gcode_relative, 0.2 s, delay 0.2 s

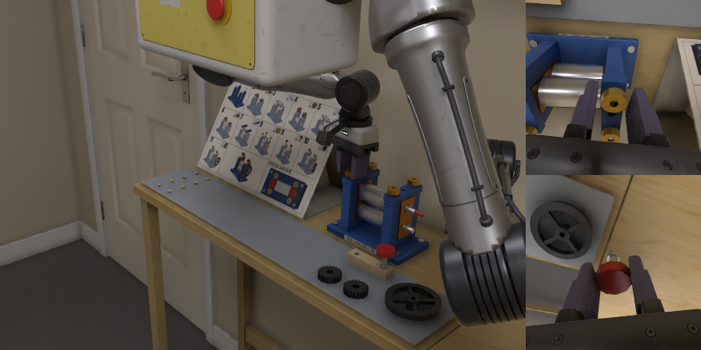R 273 -261 138, 0 1 -100, 50 -87 0, 34. L 372 84 161, -1 0 -100, 13 99 0, 33. Base. Camera -568 -680 668, 61 68 -40, 75 -67 1

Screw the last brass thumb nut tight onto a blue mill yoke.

T1 G91 G1 X0.0 Y0.0 Z0.0 A0.0 B0.0 C0.0 S0.0
T2 G91 G1 X0.3 Y0.1 Z-0.7 A0.3 B0.5 C22.3 S32.9
